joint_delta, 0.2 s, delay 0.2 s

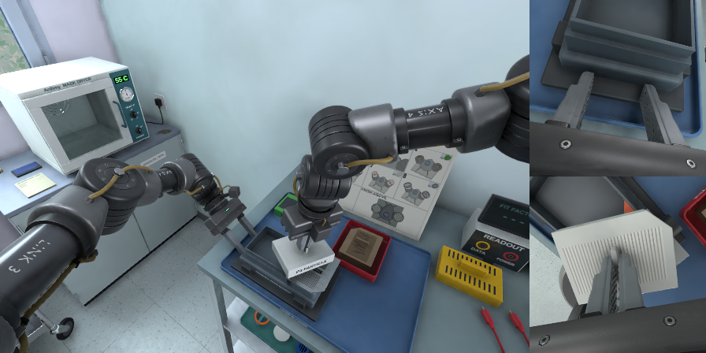R joints 109 9 -111 103 -65 7 -22, 511 -53 1008, 12 7 -99, 45 -89 0, 5. L joints 83 9 -126 40 -36 71 -152, 600 88 889, -39 -67 -64, -86 51 0, 49. Torso joints 768. Base. Camera 134 6 1478, 79 6 -61, 7 -100 0

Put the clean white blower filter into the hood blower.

R490402499366454533807495 L494497496495503494498500
